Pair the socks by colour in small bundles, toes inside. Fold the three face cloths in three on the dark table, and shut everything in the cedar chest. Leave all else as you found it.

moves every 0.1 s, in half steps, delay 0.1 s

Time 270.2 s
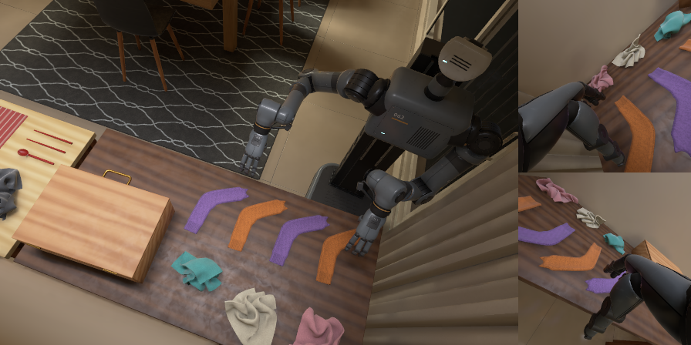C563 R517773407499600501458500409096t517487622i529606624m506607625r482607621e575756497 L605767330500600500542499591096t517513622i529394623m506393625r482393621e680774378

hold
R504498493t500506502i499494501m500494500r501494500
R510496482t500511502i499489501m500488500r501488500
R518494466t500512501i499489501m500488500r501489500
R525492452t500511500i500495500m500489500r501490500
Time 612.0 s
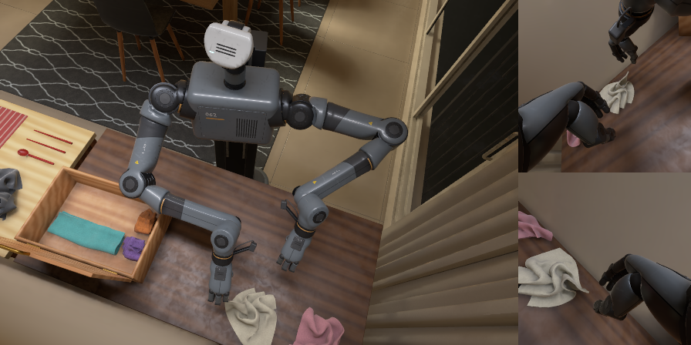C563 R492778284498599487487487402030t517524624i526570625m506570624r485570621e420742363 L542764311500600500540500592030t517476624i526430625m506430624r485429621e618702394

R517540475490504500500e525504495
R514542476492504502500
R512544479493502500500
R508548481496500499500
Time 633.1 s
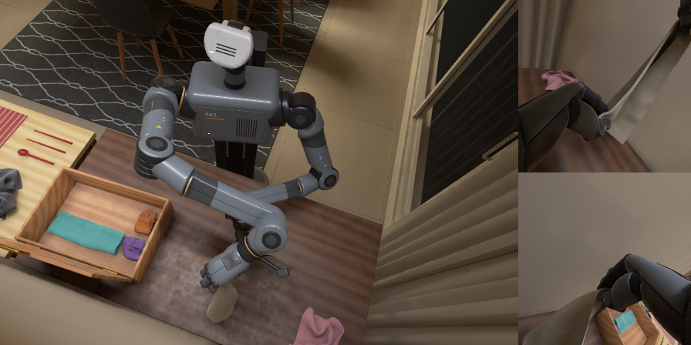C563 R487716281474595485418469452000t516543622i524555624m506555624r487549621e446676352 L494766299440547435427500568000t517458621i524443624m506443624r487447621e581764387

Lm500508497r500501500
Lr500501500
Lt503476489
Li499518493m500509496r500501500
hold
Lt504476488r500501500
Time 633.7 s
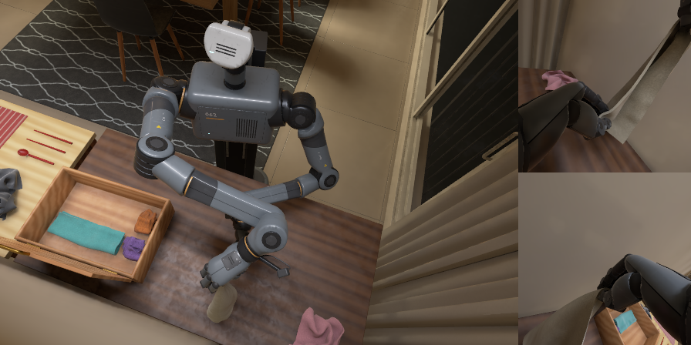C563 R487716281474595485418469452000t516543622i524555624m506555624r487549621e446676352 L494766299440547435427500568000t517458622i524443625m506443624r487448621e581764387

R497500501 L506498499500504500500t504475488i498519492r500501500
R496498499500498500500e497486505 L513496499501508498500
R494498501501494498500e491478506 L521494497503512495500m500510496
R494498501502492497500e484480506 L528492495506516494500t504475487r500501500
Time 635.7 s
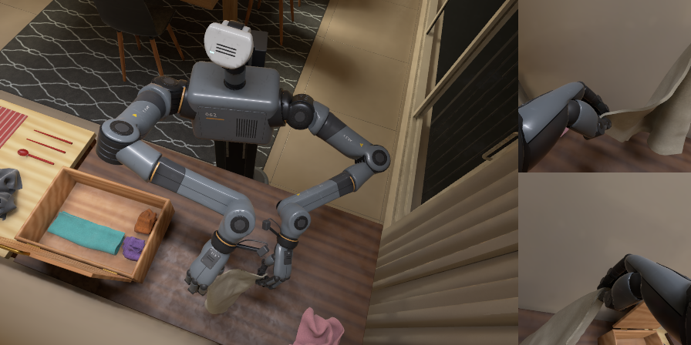C563 R479717281483596478441473424000t516543622i524555624m506555624r487549621e424668358 L520750290445580478474508596000t517458622i524444625m506444625r487450621e611721381

R490508500500484500500 L515478486498512482500t504473487r500501500
R490510500500484500500 L513478485498512482500
R490512500500484500500 L511476483498510482500
R490514500500484500500 L508478484496510481500i498520491m500510495
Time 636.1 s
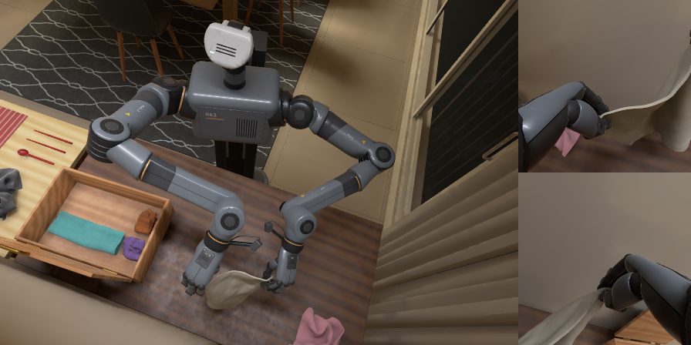C563 R477719281486596476451472417000t516543622i524555624m506555624r487549621e418669359 L524745287455587482483512598000t517458622i524444625m506444625r487451621e611714378

R488514499500484500500 L506480485496510481500
R490516500500482500500 L506480485496510481500
R490516500500482500500 L503482485495508482500
R490516500500484500500 L499482487495508482500
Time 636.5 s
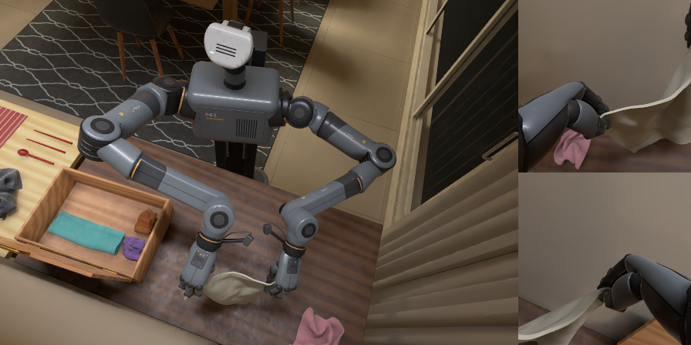C563 R475723280489596475462472412000t516543622i524554624m506555624r487549621e411671361 L525741283466592482493517598000t517458622i524444625m506444625r487451621e609711375

R490518500501484498500 L498484489496506481500
R490520500501484498500 L497486491496506481500
R490522500500484500500 L495486489496506481500
R490524500500484500500 L495488489495506482500e486488481
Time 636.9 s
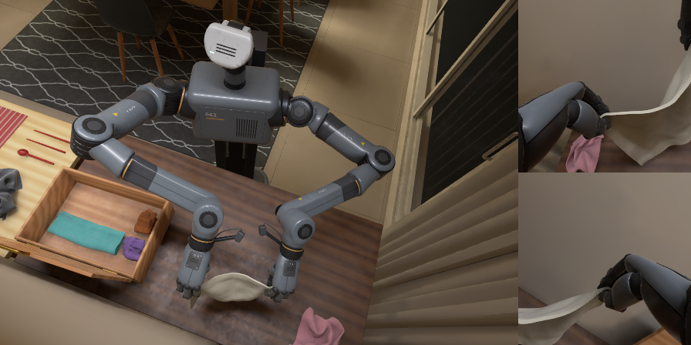C563 R473727280492596474473473408000t516543622i524554624m506555624r487549621e406673363 L525738281479596481500520598000t517458622i524444625m506444625r487451621e606710371

R492526502500484500500 L495488489493504481500e485490480
R493526500500486500500 L495488489493504481500e483492479
R493526500500486500500 L494492491495504482500
R493524500500488500500 L494494491496502485500
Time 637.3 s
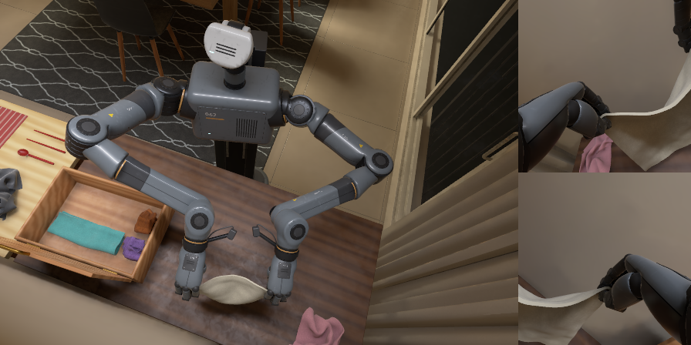C563 R472733280495596473484473405000t516543621i524554624m506555624r487549621e401676364 L524736278492597477506523597000t517458622i524444625m506444625r487451621e603708367

R493518500498492499500 L494496494496502488500
R497512501498494499500
R499504502 L500498500499500497500
hold
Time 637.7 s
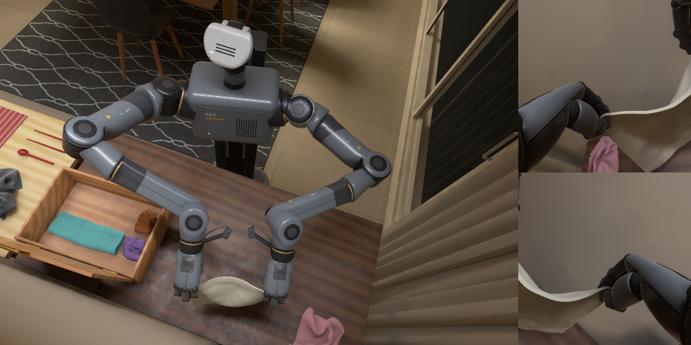C563 R471736280497596472488472405000t516543621i524554624m506555624r487549621e399677365 L524736277497597476508524597000t517458622i524444625m506444625r487451621e602708365

hold
hold
R500500500
hold
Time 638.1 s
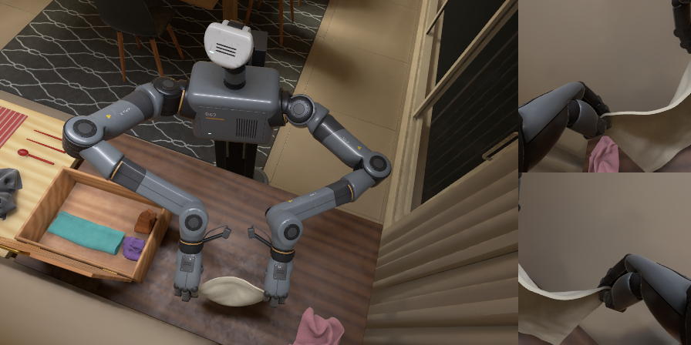C563 R471735280497596472488472405000t516543621i524554624m506555624r487549621e399677365 L524736277498597476508524597000t517458622i524444625m506444625r487451621e602708365

hold
hold
hold
hold
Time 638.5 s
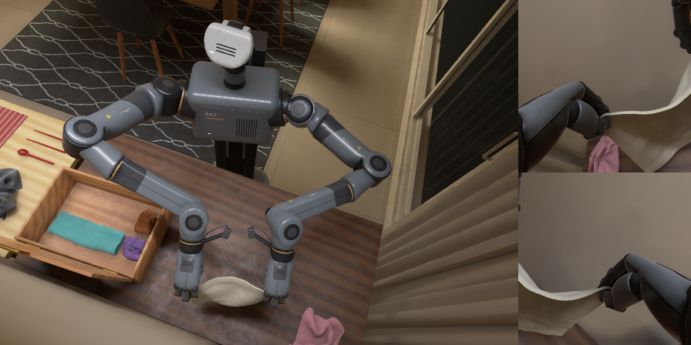C563 R471735280497596472488472405000t516543621i524554624m506555624r487549621e399677365 L524736277498597476508524597000t517458622i524444625m506444625r487451621e602708365

hold
hold
hold
hold
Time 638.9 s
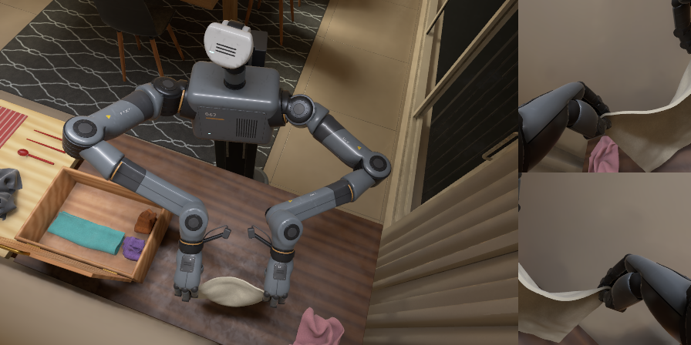C563 R471735280497596472488472405000t516543621i524554624m506555624r487549621e399677365 L524736277498597476508524597000t517458622i524444625m506444625r487451621e602708365

hold
hold
hold
hold
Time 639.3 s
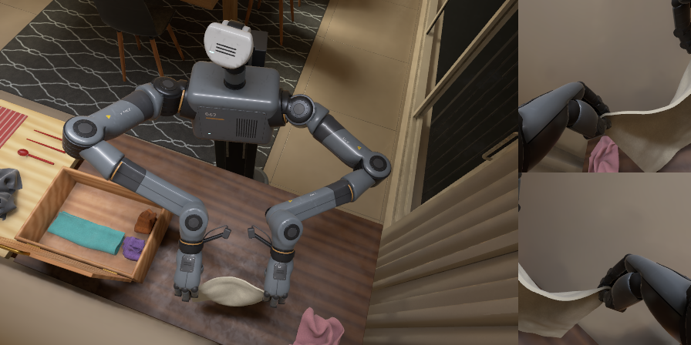C563 R471735280497596472488472405000t516543621i524554624m506555624r487549621e399677365 L524736277498597476508524597000t517458622i524444625m506444625r487451621e602708365

hold
hold
hold
L499500502
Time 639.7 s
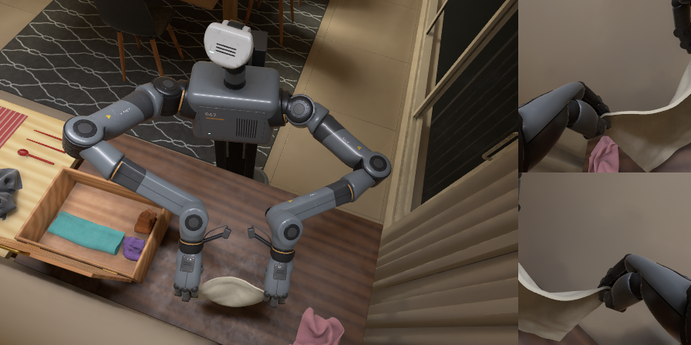C563 R471735280497596472488472405000t516543621i524554624m506555624r487549621e399677365 L524736277498597476508524597000t517458622i524444625m506444625r487451621e602708365

R499508502502498501500 L501508503
R497518505502496501500 L502518504498500499500
R494530508500494500500 L504530508496500499500
R494540513500492500500 L507540512
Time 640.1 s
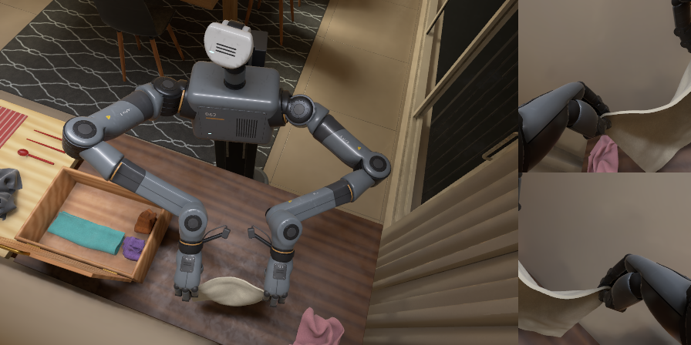C563 R470738281497596473490473404000t516543621i524554624m506555624r487549621e399678365 L524738278498597475508525596000t517458622i524444625m506444625r487451621e602708365

R494548515500492500500 L508546517497500501500
R495550518500494500500e488518504 L508548520497500501500
R496548524e488516504 L510548521
R497546527e493520500 L509546523
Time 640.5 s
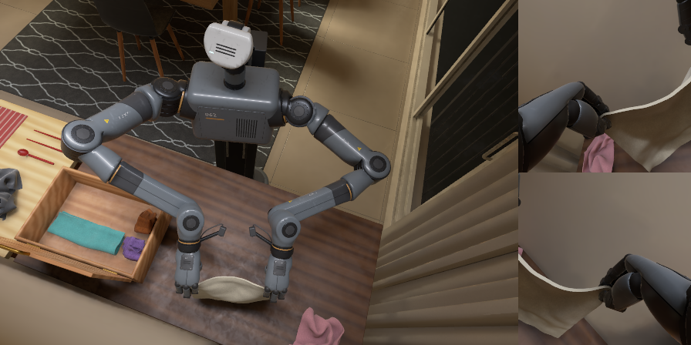C563 R469750285498596473495472404000t516543621i524554624m506554624r487549621e395684366 L526750282498596473508527596000t517458622i524444625m506444625r487451621e605714370

R500544529501500498500e493518500 L504544529
R499544533503500499500 L504544534502500501500
R500542536503500499500 L503542538503500499500
R503542538503500499500 L502542540503500499500
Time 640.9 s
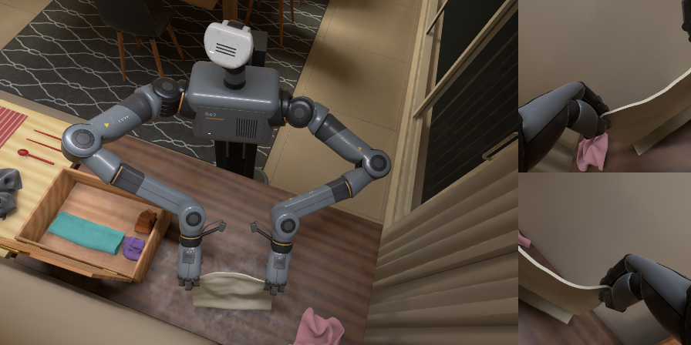C563 R469758291498596474494474404000t516543621i524554624m506554624r487549621e394687366 L527758288497596473508527596000t517458622i524444625m506444625r487451621e607716373

R503542538504500501500 L502540540504500501500e510506517
R502540540 L501540537504500501500e510506517
R502540540503498499500 L501540537e509506516
R501540537506500499500 L501540537504500498500e509510516
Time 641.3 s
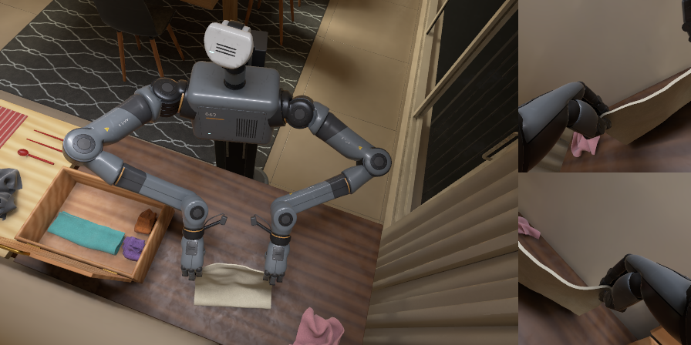C563 R470767300498597476495476403000t516543621i524554624m506554624r487549621e393691366 L527767297497597476508524597000t517458622i524444625m506444625r487451621e609718377

R501540537 L503540538506500499500
R503540538504500501500 L503538538506500499500
R503540538504500501500e499516497 L503538538504500501500
R503538538506498499500e501512498 L502538540504500501500
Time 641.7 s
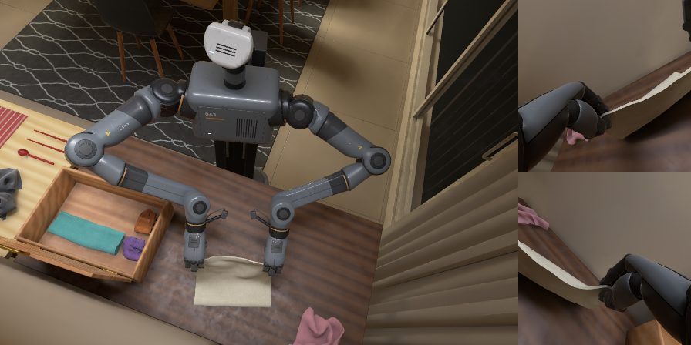C563 R470776308499598479494479402000t516543621i524554624m506554624r487549621e392696366 L528776305498598479508521597000t517458622i524444625m506444625r487451621e611721380

R502538540506498499500 L502538540506500499500
R504536541506500499500 L502536540506500499500
R504534541507500500500 L501536542507500500500
R503534543507500500500 L503534543507500500500
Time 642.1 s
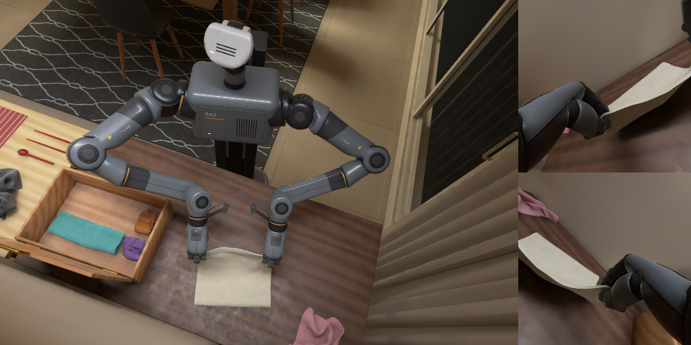C563 R471785318499599484495484401000t516543621i524554624m506555624r487549621e392701366 L528785315498599483508517598000t517458622i524444625m506444625r487451621e612724385

R503534543507500500500 L503532543508500498500
R501534544507500500500e503516495 L504532544508500498500
R503532546507500500500 L503530546508502498500e505502513
R503526546510500500500 L503526546508500498500e505498511
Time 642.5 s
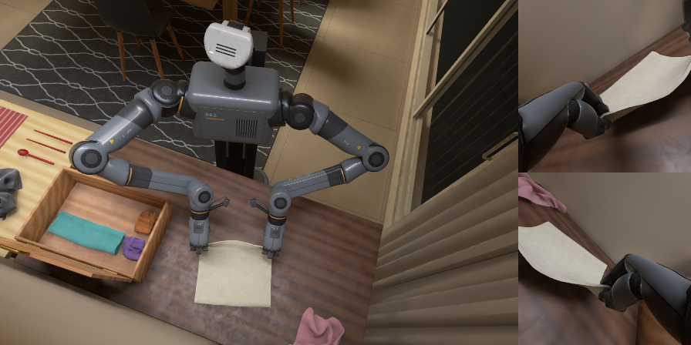C563 R471791327499599488495488401000t516543621i524554624m506555624r487549621e392704366 L529791324499599488509512599000t517458622i524444625m506444625r487451621e613726388

R503522543510500500500 L503522543510500500500
R501518537510500500500 L501518537510500500500
R501512527507500500500 L503514528508500498500
R501508520506500499500 L501508520506500499500
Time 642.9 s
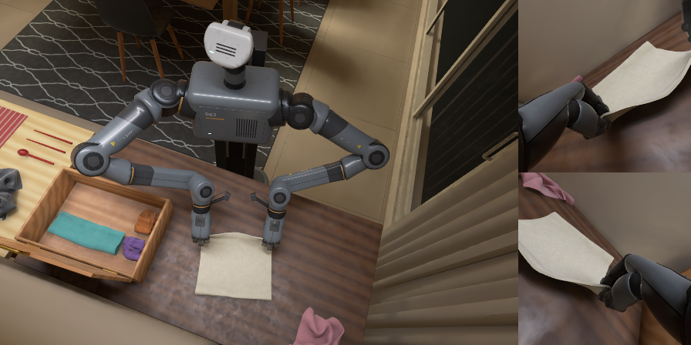C563 R471796336500600495494495400000t516543621i524554624m506555624r487549621e392707366 L529796333500600496509504600000t517458622i524444625m506444625r487451621e614726390

hold
hold
hold
L500500500
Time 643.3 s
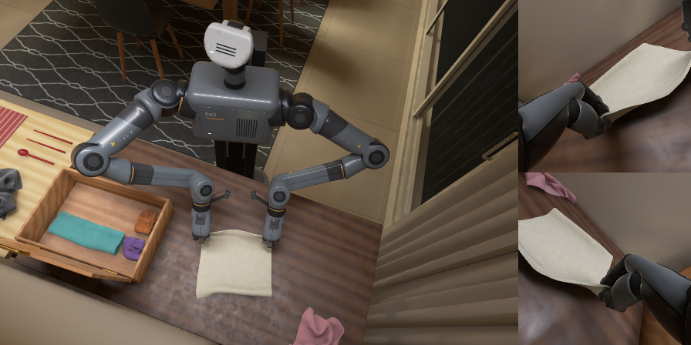C563 R472796338500600497494497400000t516543621i524554624m506555624r487549621e392707366 L529796334500600497509503600000t517458622i524444625m506444625r487451621e614726391

hold
R499498504502500501500 L501500503503500499500
R500498507506500502500 L501498506507500500500
R499498509510500500500 L503496509510500500500
R498498511514500497500 L504496512513500499500
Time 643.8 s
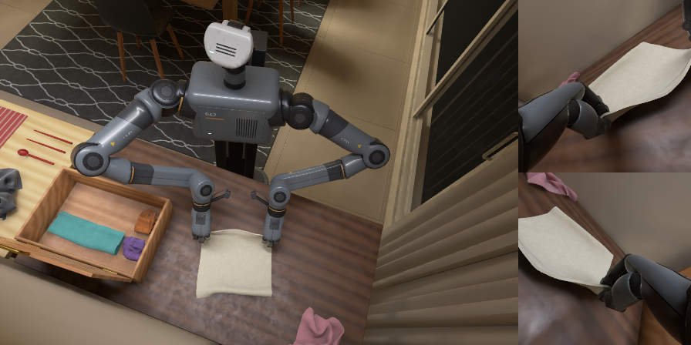C563 R472796339500600500494500400000t516543621i524554624m506555624r487549621e392707366 L530796335500600500509500600000t517458622i524443625m506444625r487451621e614725390

R498496513517500500500 L503496514516500498500
R500494517519500501500 L502496516518500498500
R500494517518500498500 L502494516518500498500
R500494514518500498500 L503494514518500498500e499498497
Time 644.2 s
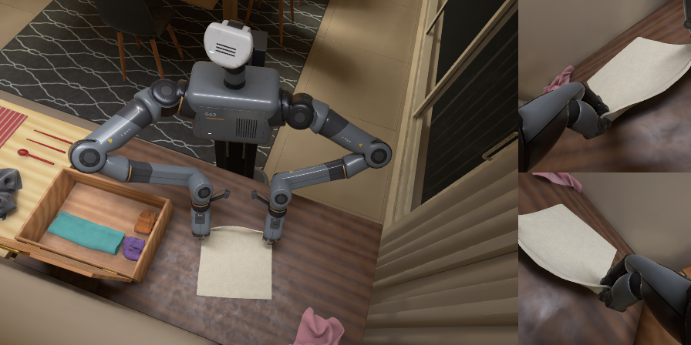C563 R471795342500599512495512401000t516543621i524554624m506555624r487549621e391704367 L530795339501599512509488599000t517458622i524443625m506444625r487451621e615723389

R499494512517500500500 L499494512517500497500e500520507
R500494510514500500500 L499496512516500498500e497530512
R502496508510500500500 L502496508511500498500e499520509
R502498504507500500500 L501498506506500499500
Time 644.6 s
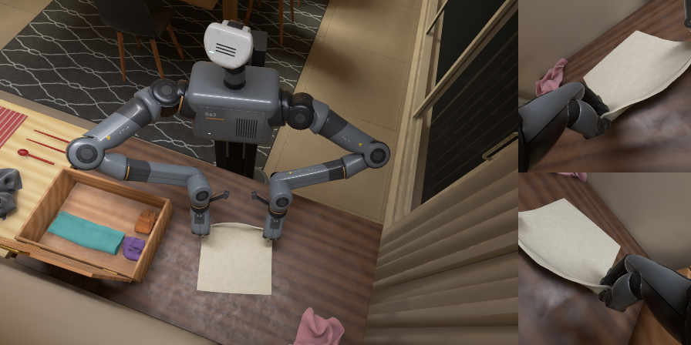C563 R471794345501597524495524403000t516543621i524554624m506555624r487549621e390701367 L530794342502597524508475597000t517458622i524443625m506444625r487451621e614726391

R501498503 L499498502503500499500
hold
hold
hold
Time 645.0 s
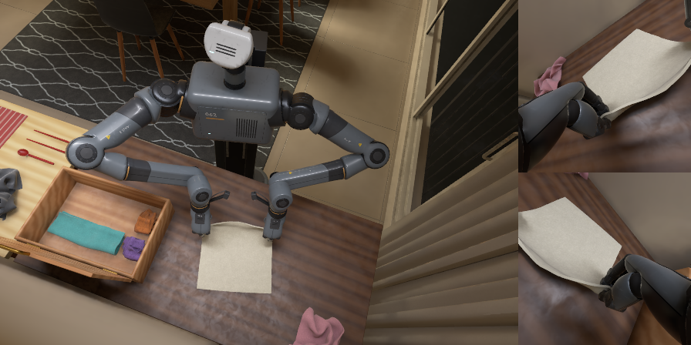C563 R472794346501597526495526404000t516543621i524554624m506555624r487549621e390700367 L530794342502597526508474596000t517458622i524443625m506444625r487451621e614726390

hold
R499500494503500499500 L499500494503500499500
R497500486506500499500e504488498 L500500486504500501500
R497500476508500498500e505484496 L500500476507498500500
R499500470510500500500e506490494 L500500468510498500500
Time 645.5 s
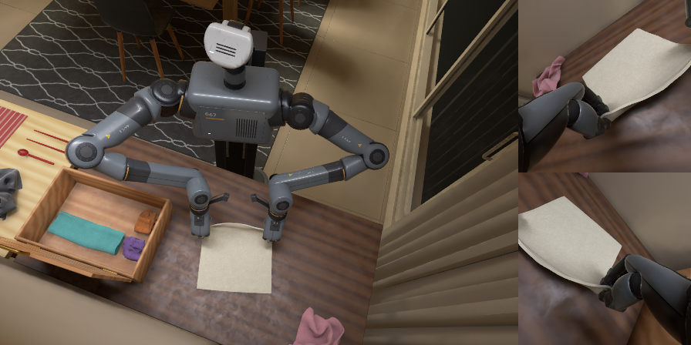C563 R471794344502596528495528404000t516543621i524554624m506555624r487549621e391699367 L530794341502596528508472596000t517458622i524443625m506444625r487451621e614727389

R497500464510500500500e510490492 L500500461511498498500
R496502459513500499500e511490491 L499502458513500499500
R497506457513500499500e516490487 L496506459513500499500
R499508458510500500500 L496510459511500498500
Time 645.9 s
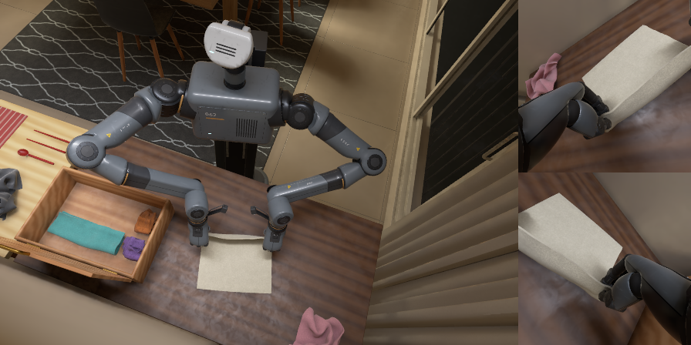C563 R471794335502593538495538408000t516543621i524554624m506555624r487549621e394697365 L530795331503593538507462592000t517458622i524443625m506444625r487451621e609728381

R498512460510500500500 L496512459510500500500
R497514462510500500500 L498516460510500500500
R496518463510500500500 L497518462510500500500
R497520464510500500500 L497522464510500500500
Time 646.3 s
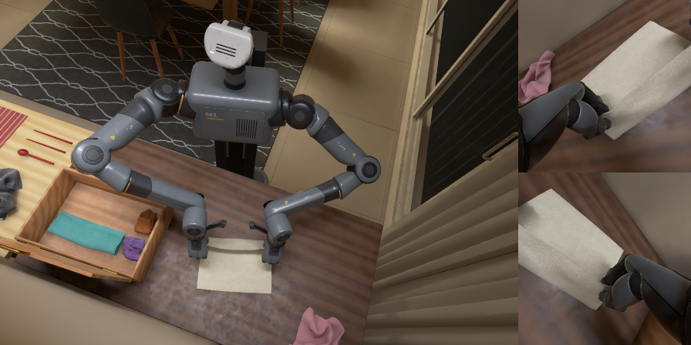C563 R470798327502589545495545411000t516543621i524554624m506555624r487549621e398698361 L529798323503589545507455589000t517458622i524443625m506444625r487451621e604731375

R499524466508500498500 L498524467507500500500
R498526467506500499500 L499524470506500499500
R496524473 L499524473
R497520479502500501500 L498522477
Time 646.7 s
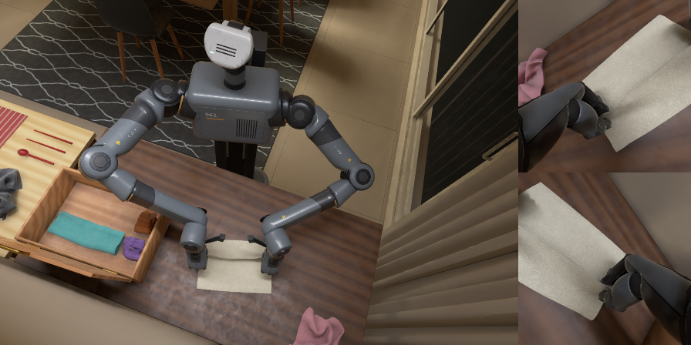C563 R470803320503587550495550413000t516543621i524554624m506555624r487549621e402702359 L529803316503587550506450586000t517458622i524443625m506444625r487451621e599734371

R498516484 L498518484500500500500
R500512490 L500512490
R499506494
hold
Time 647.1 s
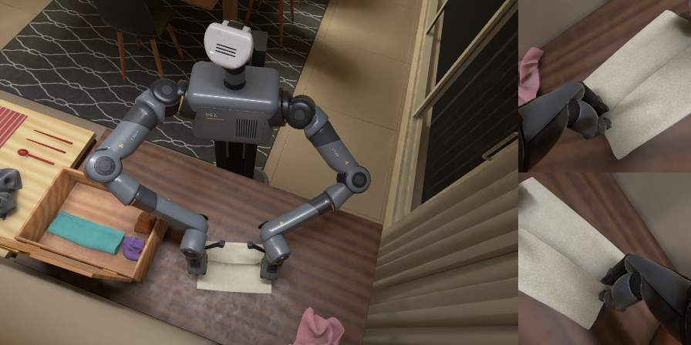C563 R470806318503586550495550414000t516543621i524554624m506555624r487549621e404704358 L529806314504587550507450586000t517458622i524443625m506444625r487451621e597735370

hold
L500500500
hold
R500500507 L501502506
R500502514t505525488e496496502 L500500510
